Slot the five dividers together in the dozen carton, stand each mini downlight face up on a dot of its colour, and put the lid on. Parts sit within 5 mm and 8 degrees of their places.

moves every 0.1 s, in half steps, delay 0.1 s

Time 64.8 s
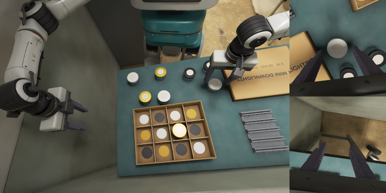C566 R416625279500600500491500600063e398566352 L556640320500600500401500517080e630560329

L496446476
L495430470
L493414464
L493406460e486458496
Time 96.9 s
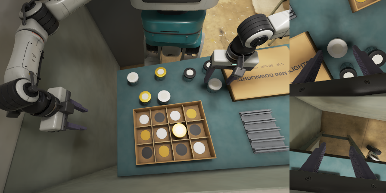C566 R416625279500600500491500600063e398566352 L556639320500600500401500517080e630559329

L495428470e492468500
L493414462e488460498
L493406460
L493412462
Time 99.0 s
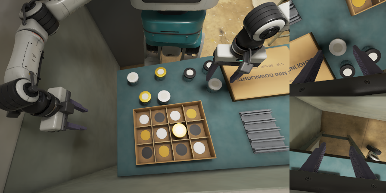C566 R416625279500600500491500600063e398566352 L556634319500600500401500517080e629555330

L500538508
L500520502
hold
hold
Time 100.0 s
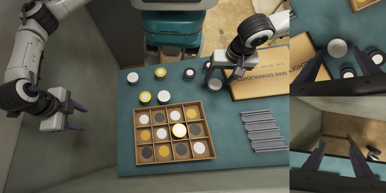C566 R416625279500600500491500600063e398566351 L556639319500600500401500517080e630559329

L495430470
L493414462
L491406460e484460494
L493412464e484458496
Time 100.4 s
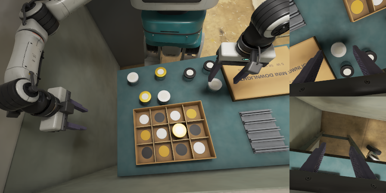C566 R416625279500600500491500600063e398566351 L555622312499600500401500517080e629554329

L495424468
L496444476
L498464484
L498484492
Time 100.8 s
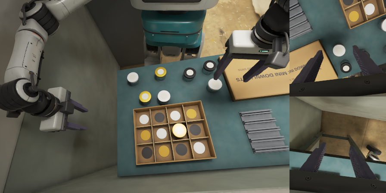C566 R416625279500600500491500600063e398566351 L554607306499600500401499517080e626547328

L500496498
hold
hold
L502516508
L502532516
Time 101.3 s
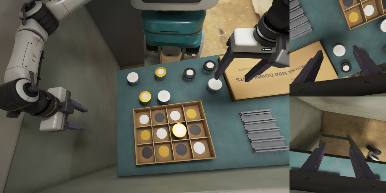C566 R416625279500600500491500600063e398566351 L554606306500600500401500517080e625546328

L506554528
L507572538
L507584544e512530506
L509590544e510528506
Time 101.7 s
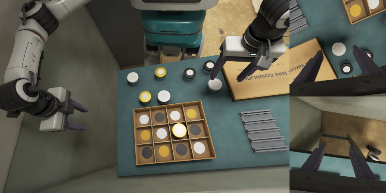C566 R416625279500600500491500600063e398566352 L555619313500600500401500517080e628551329

L507586536500500500500
L504574528
L502556516
L502538508
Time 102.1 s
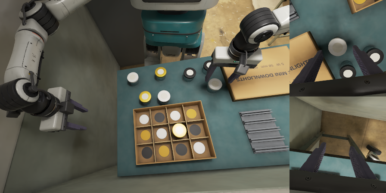C566 R416625279500600500491500600063e398566352 L556637320500600500401500517080e630557329

L500520502
L500506500
hold
hold
hold
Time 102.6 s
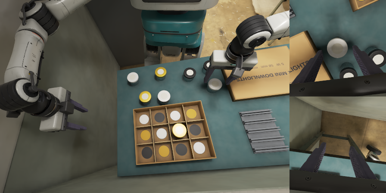C566 R416625279500600500491500600063e398566352 L556641320500600500401500517080e630559329

L498484494
L498468486
L496448476
L495430470e492468500
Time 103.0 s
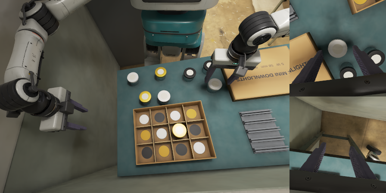C566 R416625279500600500491500600063e398566352 L556636318500600500401500517080e630558329

L493414464e488462498
L493406460e484462496
L493412462e484468494
L493424468e484470494
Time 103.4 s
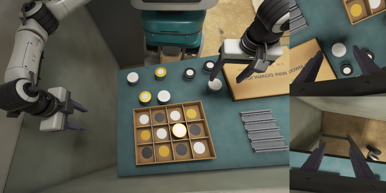C566 R416625279500600500491500600063e398566352 L554617310500600500401500517080e628551329

L496444476
L498464484
L500484492
hold
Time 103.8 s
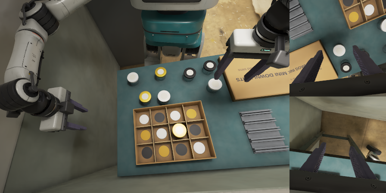C566 R416625279500600500491500600063e398566351 L554606306500600500401500517080e625546328

L500500500
hold
L500502502
L500516508
L502532516
L506552528
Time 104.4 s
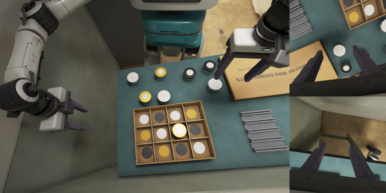C566 R416625279500600500491500600063e398566351 L554607306500600500401500517080e625546328

L507570538
L507584544
L507592544e514530506
L507586536e506526502
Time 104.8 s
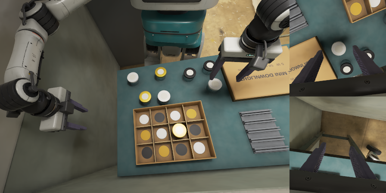C566 R416625279500600500491500600063e398566352 L555622314500600500401500517080e628552329

L504574526e504526498
L502556516e500524496
L502538508e500512498
L502520502e500506500
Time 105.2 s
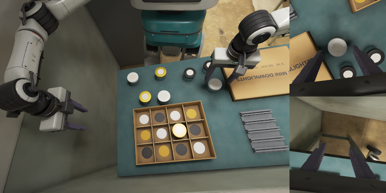C566 R416625279500600500491500600063e398566352 L556638320500600500401500517080e629558329

L500506500
hold
hold
L500484494
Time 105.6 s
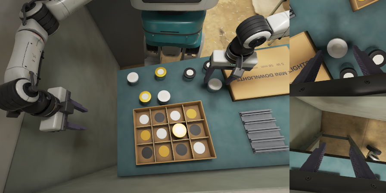C566 R416625279500600500491500600063e398566352 L556641320500600500401500517080e629559329

L498466486
L496446476
L493430470
L493414462
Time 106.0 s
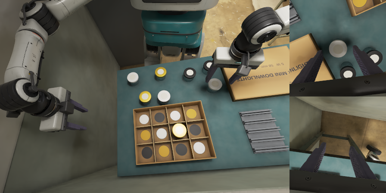C566 R416625279500600500491500600063e398566351 L555632317500600500401500517080e629556329

L493406460
L493412462e484458496
L493426468e484464494
L496446476
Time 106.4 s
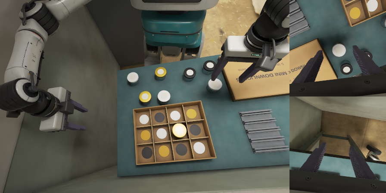C566 R416625279500600500491500600063e398566351 L554612308500600500401500517080e627549329

L498464484
L500482492
hold
L500500500
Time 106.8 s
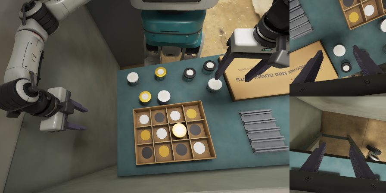C566 R416625279500600500491500600063e398566351 L554606306500600500401500517080e625546328

hold
L500502502
L500516508
L502532516
L506552528
L507570538
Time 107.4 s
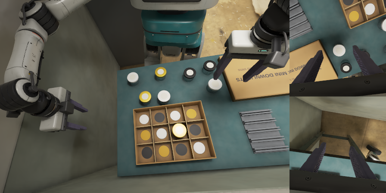C566 R416625279500600500491500600063e398566352 L554609307500600500401500517080e626547328

L509584544e516528510
L509592544e510530506
L507586536e508530502
L504574528
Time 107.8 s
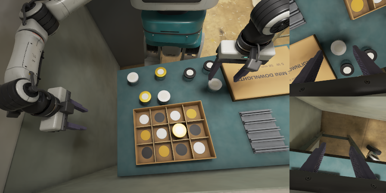C566 R416625279500600500491500600063e398566352 L556627316500600500401500517080e629553330

L502556516
L500540506
L500520502
hold
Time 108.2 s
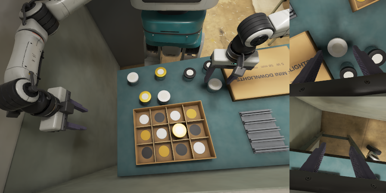C566 R416625279500600500491500600063e398566352 L556640320500600500401500517080e629559329

hold
hold
L498486494
L498468486
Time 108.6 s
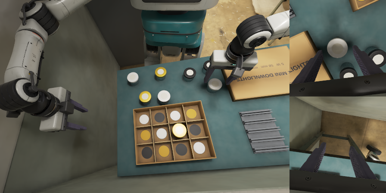C566 R416625279500600500491500600063e398566352 L556640320500600500401500517080e629559329

L496446476
L495428470
L493414464
L493406460e486456498
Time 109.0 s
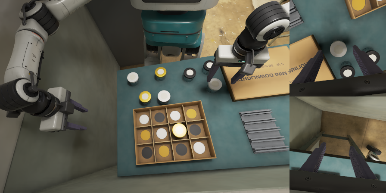C566 R416625279500600500491500600063e398566351 L555627315500600500401500517080e629555329

L493412462e484458496
L493426468
L496446476
L498464484
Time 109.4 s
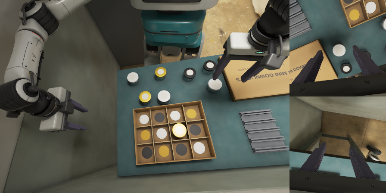C566 R416625279500600500491500600063e398566351 L554609307500600500401500517080e626547328

L498482492
hold
hold
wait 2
L502516508
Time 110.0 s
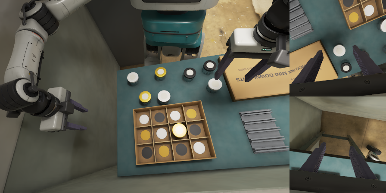C566 R416625279500600500491500600063e398566351 L554606306500600500401500517080e625546328

L504532516
L506552528
L507570538
L507586544e516528508
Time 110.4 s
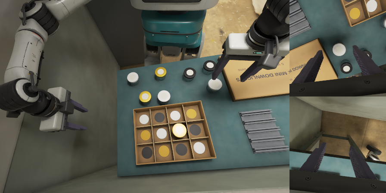C566 R416625279500600500491500600063e398566352 L554615310500600500401500517080e627548329

L507592544
L507586536
L504574528
L502556516
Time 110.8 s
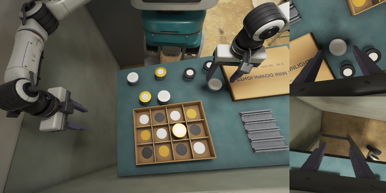C566 R416625279500600500491500600063e398566352 L556634319500600500401500517080e629555329

L502538506
L500520502
hold
hold
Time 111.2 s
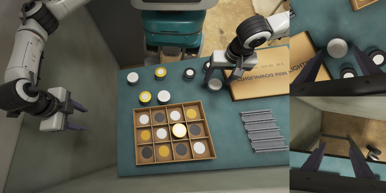C566 R416625279500600500491500600063e398566352 L556641320500600500401500517080e630559329

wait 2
L500484492
L498466486
L496446478e496472502
L495430470
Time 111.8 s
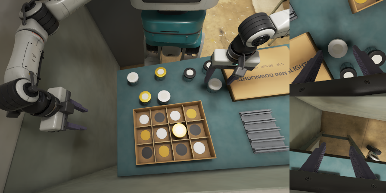C566 R416625279500600500491500600063e398566352 L556637319500600500401500517080e630558329

L493414462
L493408460
L493412464
L493424468
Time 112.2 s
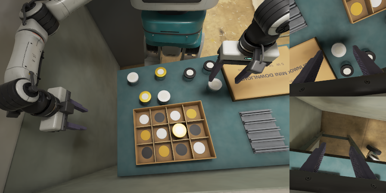C566 R416625279500600500491500600063e398566351 L555619311500600500401500517080e628551329

L496446476e486470496
L498464484e490478498
L500482492
hold
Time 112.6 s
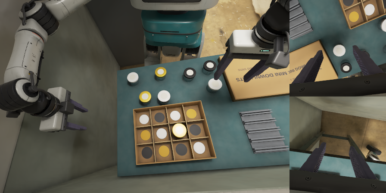C566 R416625279500600500491500600063e398566351 L554606306500600500401500517080e625545328

hold
hold
L500516508
L502534518
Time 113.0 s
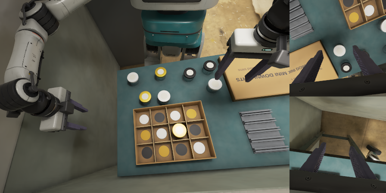C566 R416625279500600500491500600063e398566351 L554606306500600500401500517080e625545328

L506554528
L507570538
L507584544
L507592544e514530506
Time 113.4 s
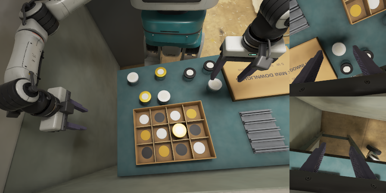C566 R416625279500600500491500600063e398566352 L555619313500600500401500517080e628550329

L507586538
L504574528
L504556516
L502538506
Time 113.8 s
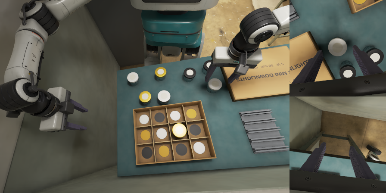C566 R416625279500600500491500600063e398566352 L556637320500600500401500517080e629557329

L500520502
hold
hold
hold
L500484492
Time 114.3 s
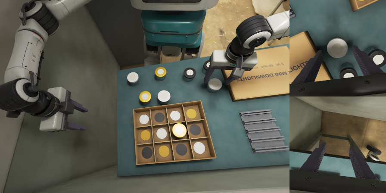C566 R416625279500600500491500600063e398566352 L556641320500600500401500517080e629559329

L498466486
L496446478
L493430470
L493414462e488462498
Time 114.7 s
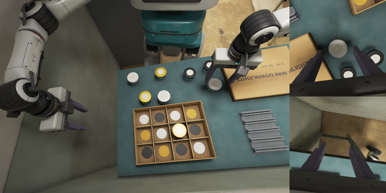C566 R416625279500600500491500600063e398566351 L556634318500600500401500517080e629557329

L493406460e488458498
L493412462e486464496
L493426468e484470494
L496446476
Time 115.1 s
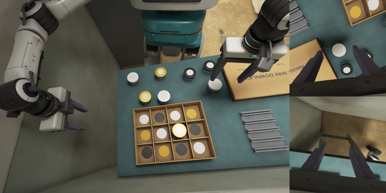C566 R416625279500600500491500600063e398566351 L554615309500600500401500517080e627549329

L498464484
L500482492
hold
hold
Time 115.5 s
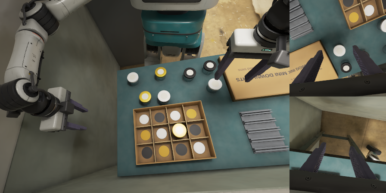C566 R416625279500600500491500600063e398566351 L554606305500600500401500517080e625545328

hold
L500516508
L502534518
L506554528
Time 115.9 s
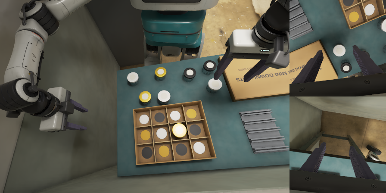C566 R416625279500600500491500600063e398566351 L554608307500600500401500517080e625546328

L507570538
L509584544
L507590544e510530504
L507586538e506524502
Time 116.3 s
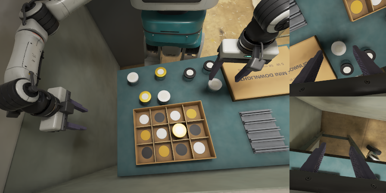C566 R416625279500600500491500600063e398566352 L555624315500600500401500517080e629552329

L504574528
L502556516
L502540508
L500520502
